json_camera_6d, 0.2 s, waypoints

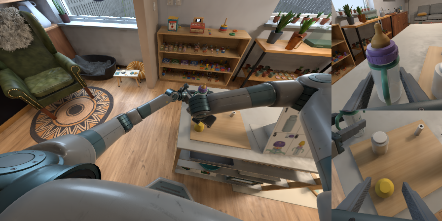R 208 60 633, 34 29 89, 71 55 -45, 75. L 262 -111 821, 87 -6 49, 38 72 -58, 59. Base. Camera 622, 0 -63 -78
{"right": {"position": [0.208, 0.060, 0.633], "rotation": [0.620, -0.785, 0.021, 0.708, 0.547, -0.447], "gripper": 0.075}, "left": {"position": [0.262, -0.111, 0.821], "rotation": [0.318, -0.692, -0.649, 0.377, 0.720, -0.583], "gripper": 0.059}, "base": [0.000, 0.000, 0.000]}

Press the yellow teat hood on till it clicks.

{"right": {"position": [0.208, 0.066, 0.640], "rotation": [0.619, -0.785, 0.021, 0.708, 0.547, -0.447], "gripper": 0.075}, "left": {"position": [0.262, -0.111, 0.821], "rotation": [0.319, -0.692, -0.648, 0.377, 0.720, -0.583], "gripper": 0.049}, "base": [0.000, 0.000, 0.000]}
